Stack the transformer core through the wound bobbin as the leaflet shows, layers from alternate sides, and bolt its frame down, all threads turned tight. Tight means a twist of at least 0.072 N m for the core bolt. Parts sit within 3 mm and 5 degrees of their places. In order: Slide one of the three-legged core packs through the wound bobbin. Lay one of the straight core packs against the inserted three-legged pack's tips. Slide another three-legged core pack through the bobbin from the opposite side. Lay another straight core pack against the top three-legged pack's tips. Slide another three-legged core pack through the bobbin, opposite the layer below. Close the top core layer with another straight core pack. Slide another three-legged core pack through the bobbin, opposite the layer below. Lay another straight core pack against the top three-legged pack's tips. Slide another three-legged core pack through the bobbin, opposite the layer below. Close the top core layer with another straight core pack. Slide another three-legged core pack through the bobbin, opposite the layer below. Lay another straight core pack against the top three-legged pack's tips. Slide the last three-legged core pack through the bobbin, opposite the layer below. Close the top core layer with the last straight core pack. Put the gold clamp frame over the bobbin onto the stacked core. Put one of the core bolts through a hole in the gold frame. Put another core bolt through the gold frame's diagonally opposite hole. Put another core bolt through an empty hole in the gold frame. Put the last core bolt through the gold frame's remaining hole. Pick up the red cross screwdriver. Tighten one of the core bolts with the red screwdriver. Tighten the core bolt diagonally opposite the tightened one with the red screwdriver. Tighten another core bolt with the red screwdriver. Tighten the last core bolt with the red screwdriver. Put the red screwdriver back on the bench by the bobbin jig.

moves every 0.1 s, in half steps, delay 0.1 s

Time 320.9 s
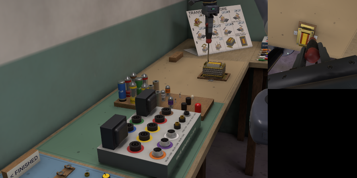C522 R586578614502600499515500599032e604506533

R500502500498612501500
R500502500498612501500
R501502498501610502500
R501502498501610502500
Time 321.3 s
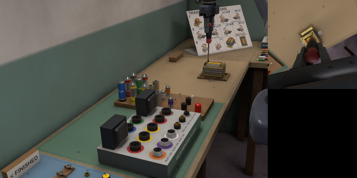C522 R587578615501600498576500565032e604506534

R502502499498610501500
R502502499498610501500
R501502498501610502500
R501502498501610502500
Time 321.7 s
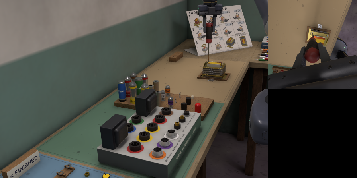C522 R587578615500600498599500489032e605506534

R501502498498610501500
R502502499498610501500
R501502498501610502500
R501502498501604502500
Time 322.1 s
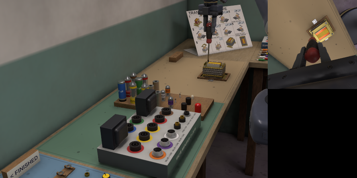C522 R587578614499600499551500414032e606505533

R501502498500564500500
R499502498500524500500
hold
hold
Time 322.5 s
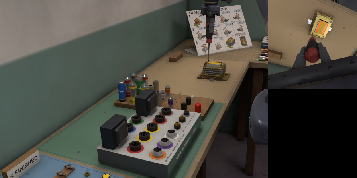C522 R587578614499600500514500401032e605505532

R502502499500534500500
R501502498500570500500
R501502498501584502500
R501502498500580500500
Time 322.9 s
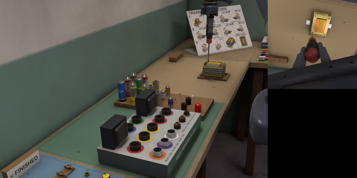C522 R587578614499600501481500402032e606504532

R500502500500550500500
R502502499500518500500
hold
hold
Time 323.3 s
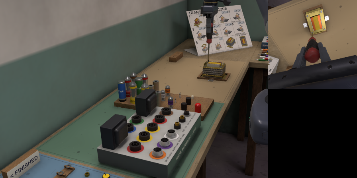C522 R587578614499600501453500412032e606504532

R499502498500534500500
R499502498500570500500
R499502498500584500500
R499502498500580500500
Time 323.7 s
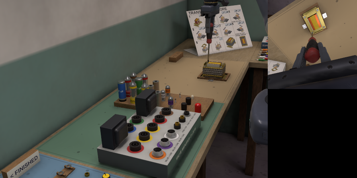C522 R587578614499600501427500432032e605504532

R501502498500550500500
hold
hold
hold
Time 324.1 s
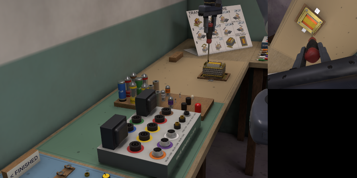C522 R587578614499600502410500456032e605504531

R501494498500492500500
R502486499500476500500
R502488499500440500500
R502496499500406500500
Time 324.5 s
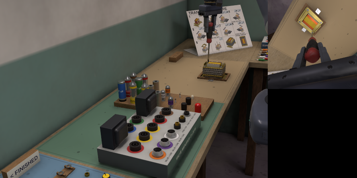C522 R587577614499600502417500444032e606504531

R500500500502390499500
R500498500502388499500
R502498499500384500500
R502500499500386500500
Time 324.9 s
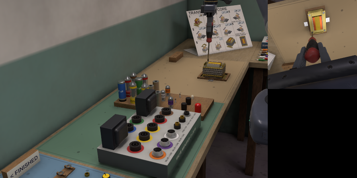C522 R587577614498600501484500401032e606505532

R499506498502386499500
R499508498502402499500
R501506498500480500500
R501502498500566500500
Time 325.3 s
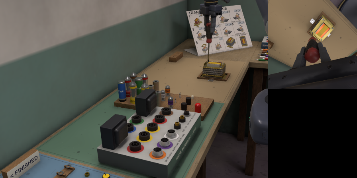C522 R587578614499600499552500415032e606505533

R501502498500606500500
R501502498500608500500
R501502498500570500500
R499502498500526500500
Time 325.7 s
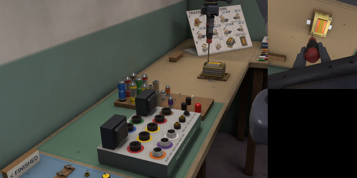C522 R587578614498600500488500401032e606504532

hold
hold
R501502498500538500500
R501502498500572500500
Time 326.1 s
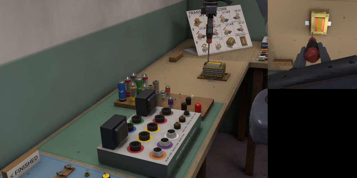C522 R587578614499600501480500402032e606504532

R501502498498584501500
R499502498498582501500
R499502498500554500500
hold
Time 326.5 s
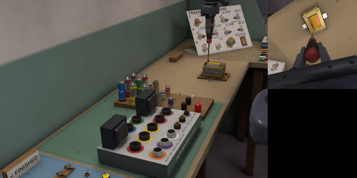C522 R587578614499600501431500428032e605504532

R501502498500506500500
hold
R501500498500500500500
R501488498500486500500
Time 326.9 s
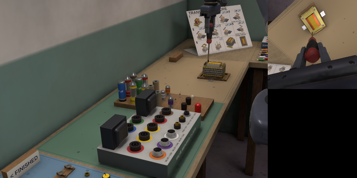C522 R587578614499600501429500430032e605504532

R501476498500464500500
R501468496500438500500
R502470493502414499500
R505482488502398499500
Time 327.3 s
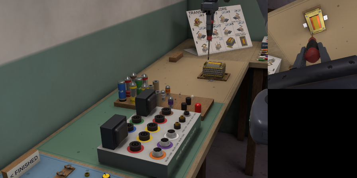C522 R587574614499600501457500410032e606503531

R506492486500390500500
R504498484500390500500
R504498484502388499500
R504498484502386499500
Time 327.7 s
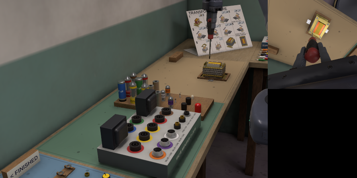C522 R588572611498600500546500411032e607501529

R504498484500386500500
R504500484500388500500
R504500484500388500500
R504498484502386499500
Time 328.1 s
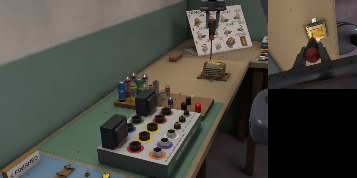C522 R589573608499600498597500476032e607499527

R503498482502388499500
R503498482502386499500
R503498482501386498500
R503498482499388498500
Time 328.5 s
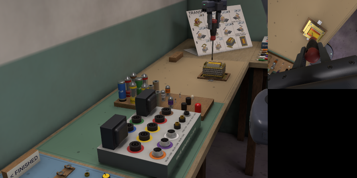C522 R590573605500600499588500548032e607497525

R503498482500386500500
R503500482500386500500
R503498482502388499500
R503498482502386499500
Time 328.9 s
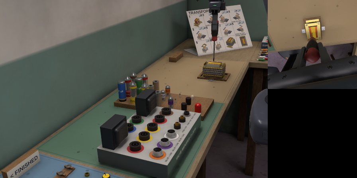C522 R590573601502600499512500599032e607493521

R505498482500386500500
R506498484500388500500
R506500484502386499500
R505498482502386499500
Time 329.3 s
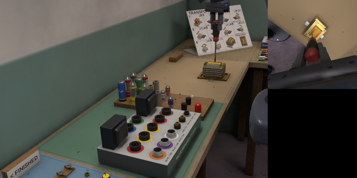C522 R591573598501600500441501581032e608491518

R505498482502390499500
R506498486500406500500
R506498490500426500500
R502498493500458500500
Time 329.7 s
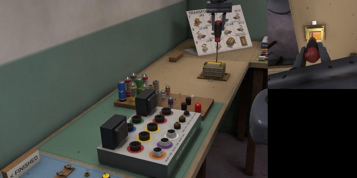C522 R593573595501600501402500519032e609489515

R501500496
R499500498500498500500
hold
R503498497
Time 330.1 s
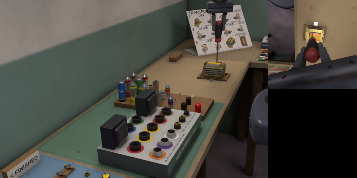C522 R593573594500600501400500507032e609488514

R511502488
R521506479
R521512479
R514518484
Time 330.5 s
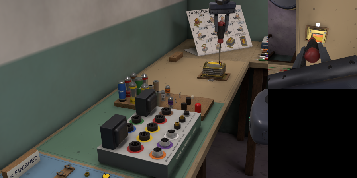C522 R596574591500600502400500507032e611487512

R508518492
R503514497500508500500
R500508500500548500500
R499506498500594500500
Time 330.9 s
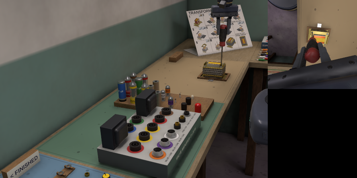C522 R597577590500600502401500514032e611487512

R500506500498614501500
R498506501498618501500
R498506501498620499500
R498506501498620501500
